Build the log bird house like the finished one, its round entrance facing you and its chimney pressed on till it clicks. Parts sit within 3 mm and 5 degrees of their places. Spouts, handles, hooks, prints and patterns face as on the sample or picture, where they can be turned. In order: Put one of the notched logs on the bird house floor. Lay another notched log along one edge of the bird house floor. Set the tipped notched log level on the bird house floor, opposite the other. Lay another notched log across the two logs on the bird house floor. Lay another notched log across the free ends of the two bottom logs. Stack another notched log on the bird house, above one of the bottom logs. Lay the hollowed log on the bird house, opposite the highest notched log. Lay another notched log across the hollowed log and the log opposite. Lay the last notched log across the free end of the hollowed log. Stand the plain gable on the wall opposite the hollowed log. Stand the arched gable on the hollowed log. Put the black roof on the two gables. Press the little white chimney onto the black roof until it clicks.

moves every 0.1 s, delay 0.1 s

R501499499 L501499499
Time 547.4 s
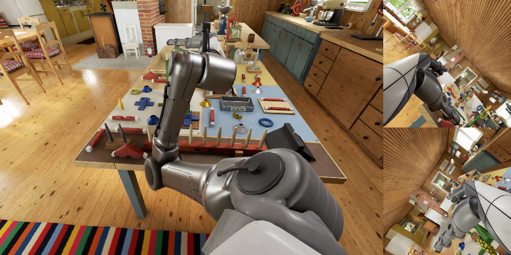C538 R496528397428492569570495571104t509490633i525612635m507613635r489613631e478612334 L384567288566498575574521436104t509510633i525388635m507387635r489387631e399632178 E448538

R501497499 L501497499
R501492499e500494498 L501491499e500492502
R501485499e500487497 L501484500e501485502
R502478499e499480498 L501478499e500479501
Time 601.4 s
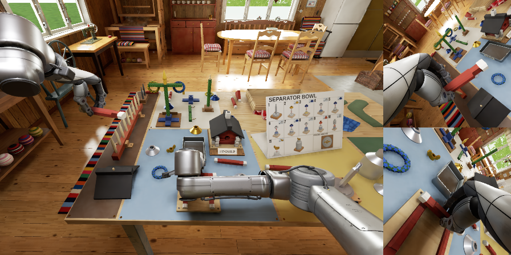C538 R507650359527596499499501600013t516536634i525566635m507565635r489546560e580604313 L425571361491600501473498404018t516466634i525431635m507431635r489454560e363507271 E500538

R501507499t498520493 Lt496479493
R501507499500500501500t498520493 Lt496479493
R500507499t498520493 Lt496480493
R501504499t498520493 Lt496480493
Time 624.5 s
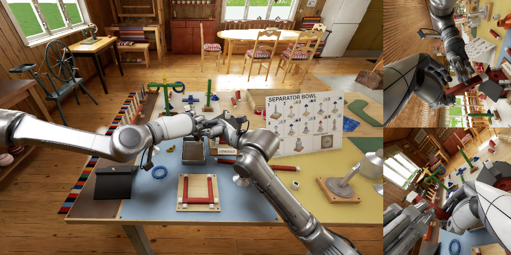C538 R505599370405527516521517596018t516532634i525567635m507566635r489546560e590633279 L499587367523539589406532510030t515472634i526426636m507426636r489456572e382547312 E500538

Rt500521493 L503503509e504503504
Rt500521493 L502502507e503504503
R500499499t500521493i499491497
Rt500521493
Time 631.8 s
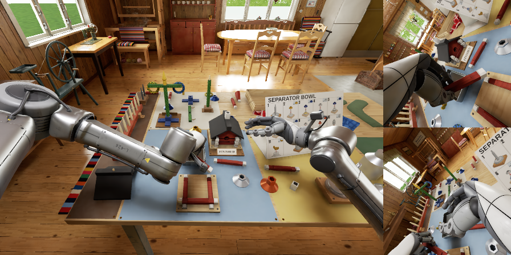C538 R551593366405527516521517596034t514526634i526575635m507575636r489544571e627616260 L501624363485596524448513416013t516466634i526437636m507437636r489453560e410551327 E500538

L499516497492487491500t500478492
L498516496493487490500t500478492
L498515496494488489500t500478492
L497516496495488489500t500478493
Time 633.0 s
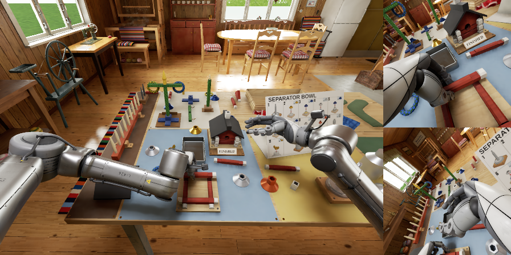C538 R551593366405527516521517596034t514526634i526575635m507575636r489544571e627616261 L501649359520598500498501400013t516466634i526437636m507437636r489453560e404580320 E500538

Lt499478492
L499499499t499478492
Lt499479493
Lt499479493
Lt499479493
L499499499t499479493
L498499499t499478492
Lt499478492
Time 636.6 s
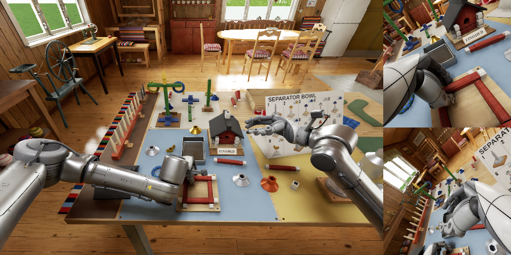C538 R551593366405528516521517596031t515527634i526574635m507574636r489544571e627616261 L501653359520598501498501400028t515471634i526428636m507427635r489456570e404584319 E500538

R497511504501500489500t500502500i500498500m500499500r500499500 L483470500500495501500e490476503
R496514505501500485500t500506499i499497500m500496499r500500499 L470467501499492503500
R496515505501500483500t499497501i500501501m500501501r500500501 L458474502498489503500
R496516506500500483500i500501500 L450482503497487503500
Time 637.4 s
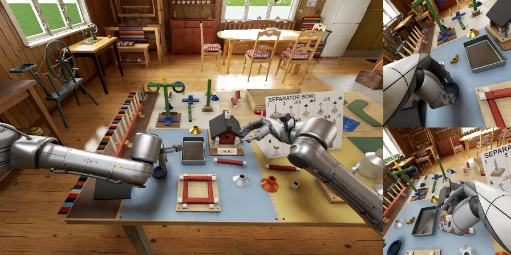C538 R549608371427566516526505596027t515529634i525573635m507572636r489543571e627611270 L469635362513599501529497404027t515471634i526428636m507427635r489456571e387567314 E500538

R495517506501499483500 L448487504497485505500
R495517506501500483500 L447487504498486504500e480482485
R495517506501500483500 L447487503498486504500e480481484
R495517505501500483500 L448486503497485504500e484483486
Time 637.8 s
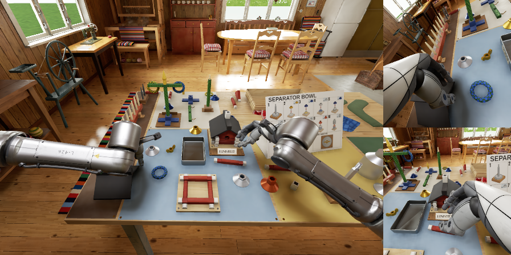C538 R548617375446583516525497597027t515529634i525573635m507572636r489543571e624609277 L446629364507600500549496413027t515471634i526428636m507427635r489456571e376559307 E500538

R495517505500500483500 L451487503497486504500e486486488
R495517506500500483500 L455488504498488504500e488486488
R495518506501500483500 L465491503498490503500
R495519506501500483500 L477493501499493503500
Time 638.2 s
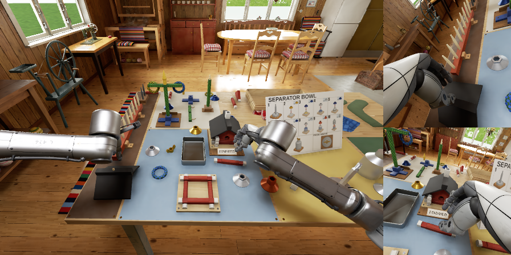C538 R547626378469594517524491597027t515529634i525573635m507572636r489543571e619609284 L425625366502600497566496425027t515471634i526428636m507427635r489456571e369553300 E500538

R495519506501500483500 L489497500
R495518506501499484500 L498499500500499501500
R496519506500499483500 L500499499
R496519506500500483500e483499517 L501498499500500500500
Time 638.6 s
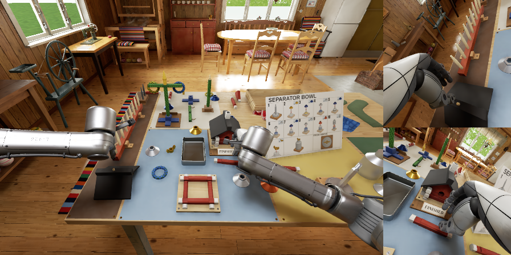C538 R546635381494598517520484597027t515529634i525573635m507572636r489543571e613609291 L421624366500600496570497428027t515471634i526428636m507427635r489456571e368551298 E500538

R496520505501500484500e483500515
R496521504501500486500e484503511
R497520503501500492500
R500517500500500497500
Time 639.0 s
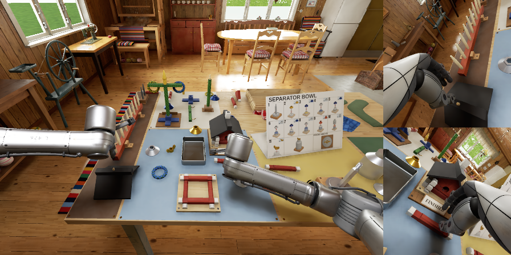C538 R545644383516597518515480597027t515529634i525573635m507572636r489543571e606609297 L421623366500600496569497428027t515471634i526428636m507427635r489456571e368551298 E500538

R501510499500500499500 L501499498
hold
hold
hold
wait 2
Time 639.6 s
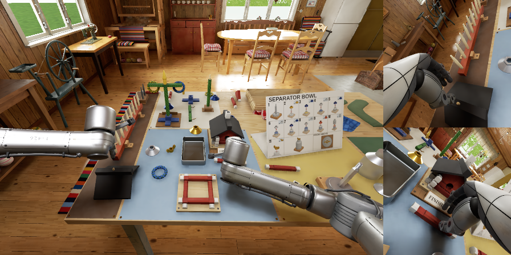C538 R545648384518597518515479597027t515529634i525573635m507572636r489543571e604611296 L421623366500600496569497428027t515471634i526428636m507427635r489456571e368551298 E500538

R501499499 L502499499
hold
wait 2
R501505499
R501512499500500501500
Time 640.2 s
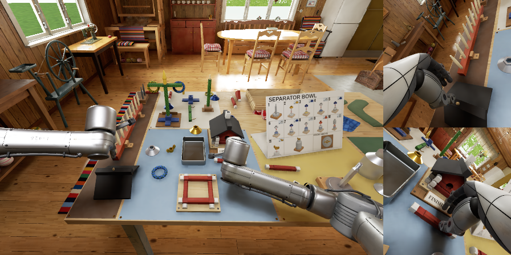C538 R546648384518597518515479597027t515529634i525573635m507572636r489543571e604611296 L421623366500600496569497428027t515471634i526428636m507427635r489456571e368551298 E500538

R501515499
R500514499
R500513499
R501510499
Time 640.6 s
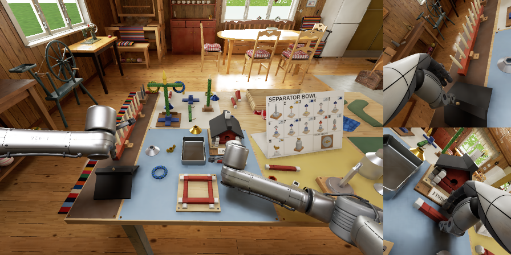C538 R546654384517597518515480597027t515529634i525573635m507572636r489543571e603613295 L421623366500600496569497428027t515471634i526428636m507427635r489456571e368551298 E500538

R501505499
hold
Rt500502500i500499500m500498500
Rt501505500i500496500m500495500
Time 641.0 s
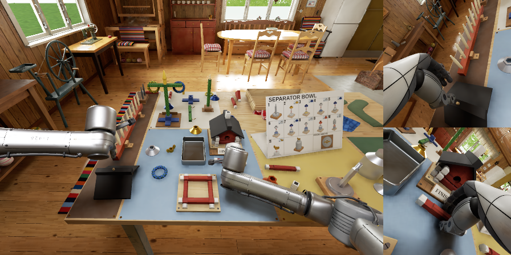C538 R546656384517597518515479597026t515530634i525573635m507572636r489543571e603614294 L421623366500600496569497428027t515471634i526428636m507427635r489456571e368551299 E500538

Rm500494500
Rt501505500i500496500m500494500
Rt501504500i500496500m500494500
Rt500499500i500496500m500499499
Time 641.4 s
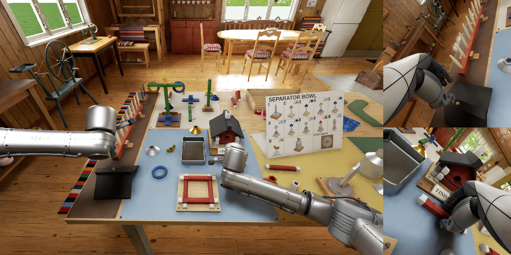C538 R546657384517597518515480597017t516534634i525568635m507566636r489543571e603614294 L421623366500600496569497428027t515471634i526428636m507427635r489456571e368551298 E500538

Ri500495500m500500499
Rt500502500i500499500m500498499
Rt501510498i500498499m500494498r500500499
Rt502518495i499494498m500490497r500500497
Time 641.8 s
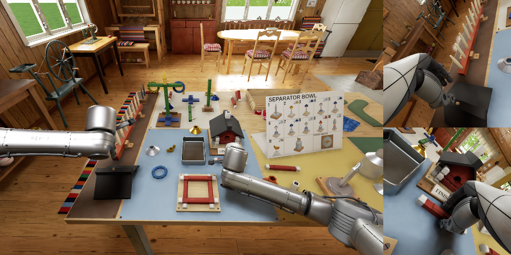C538 R546656384517597518515480597016t516534635i526565636m507566636r489543571e603614294 L421623366500600496569497428027t515471634i526428636m507427635r489456571e368551298 E500538

Rt503523491i498491496m499488495
Rt502522492r500500497
Rt502522492i498490496m499488495r500500497
Rt502521493r500500497
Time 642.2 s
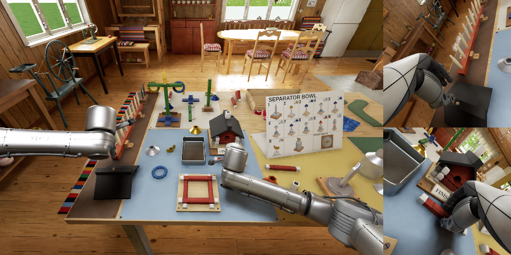C538 R546657384517597518515480597013t516536634i525565635m506565635r489543568e603614294 L421623366500600496569497428027t515471634i526428636m507427635r489456571e368551298 E500538

Rt502521492i499490497r500500497
R500497499t502521492r500501497
R500488499t502522492r500501497e502493505
R500478498500498500500t502521493r500501497e505489506
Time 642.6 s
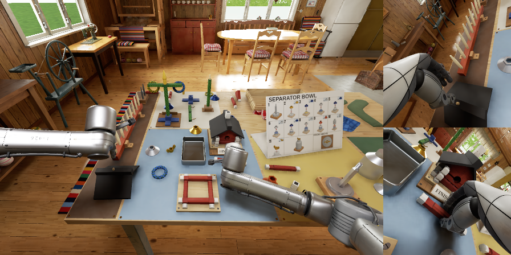C538 R546656383517597518515480597013t516536634i525565635m507565636r489544564e603614294 L421623366500600496569497428027t515471634i526428636m507427635r489456571e368551298 E500538

R498469494500494500500t502521493r500501498e510486505
R496466490500490500500t502521493e515484503
R493476488500486500500t502522492r500502499
R492490486500483500500t502522492
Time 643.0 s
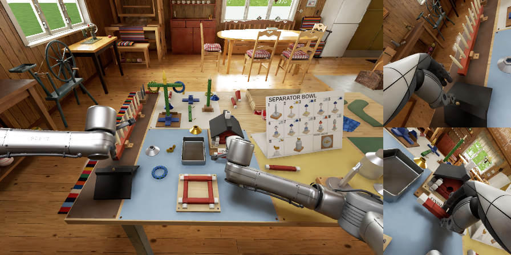C538 R544643381515597520504479598013t516536634i525565635m507564636r489545561e608609295 L421624366500600496569497428027t515471634i526428636m507427635r489456571e368551298 E500538

R492497485500482500500t502522492
R492499485500483500500t502522492
R492499486500483501500t502522492
R492498486500482501500t502522492
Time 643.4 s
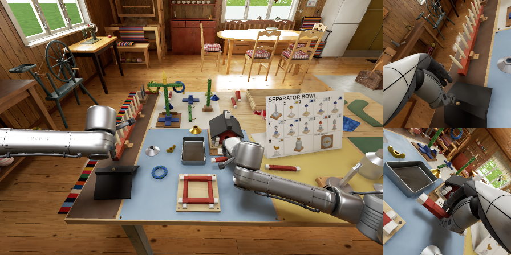C538 R540642375510597524478479595013t516536634i525565635m507564636r489547560e615605292 L421623366500600496569497428027t515471634i526428636m507427635r489456571e368551298 E500538

R492498485500482500500t502522492e516486495
R492499485499483500500t502522492
R492499485499482501500t502522492
R492499486500482501500t502522492
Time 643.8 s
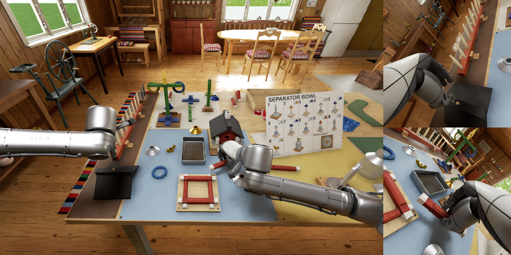C538 R535642369503597525454479586013t516536634i525565635m507564636r489547560e621600290 L421624366500600496569497428027t515471634i526428636m507427635r489456571e368551298 E500538

R492498486500483500500t502522492
R492498486500483500500t502522492
R492498486500482501500t502522492
R492499486499482501500t501522492
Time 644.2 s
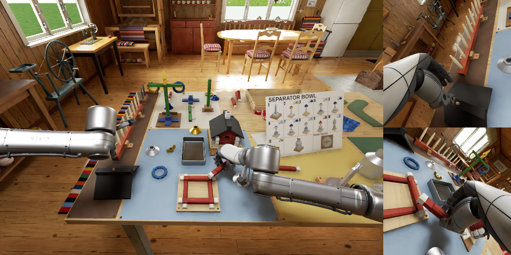C538 R531641363497597525432479571013t516536634i525565635m507564636r489547560e626594288 L421624366500600496569497428027t515471634i526428636m507427635r489456571e368551298 E500538

R492499486499482500500t501522492
R492499486500482500500t501522492
R491498486500482500500t501522492
R491498486499483500500t501522492
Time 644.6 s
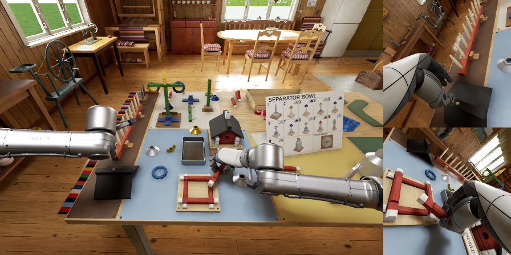C538 R527641357490597524416479549013t516536634i525565635m507564636r489547560e629586290 L421624366500600496569497428027t515471634i526428636m507427635r489456571e368551298 E500538

R491498486499483500500t501522492
R492498486499482500500t501522492e496464518
R491498486499482500500t501522492e493458521
R491499487499483500500t501522492
